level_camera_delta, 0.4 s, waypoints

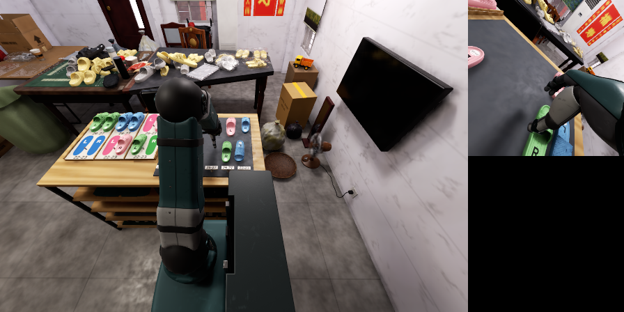R -101 657 671, 0 100 3, 6 -3 100, 76, tips 15 1 124, 21 93 125, 4 92 125. Base. Head -90 50. Camera 746, 0 77 64, 100 0 0

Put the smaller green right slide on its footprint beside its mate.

R500500500500500500499t500500500i500500500m501501500 B444500500
